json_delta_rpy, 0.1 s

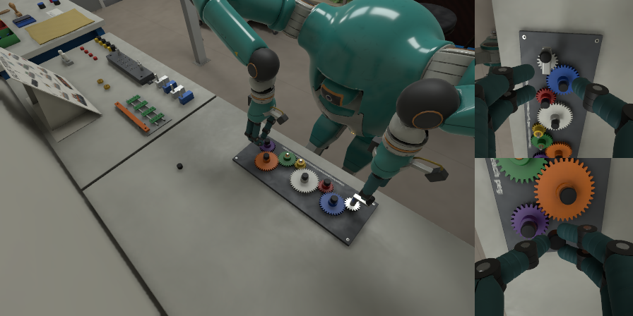R 424 -50 85, 7 0 -100, 99 11 7, 6, tips 0 -12 144, 12 11 146, -12 11 146. L 382 267 146, -1 0 -100, 99 11 -1, 35, tips 0 26 145, 12 -27 146, -12 -25 146. Base. Camera 747 326 639, -32 -52 -79, -77 62 -10

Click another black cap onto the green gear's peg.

{"right": {"position": {"x": -10.4, "y": 18.8, "z": -2.5}, "grip": 0.00}}
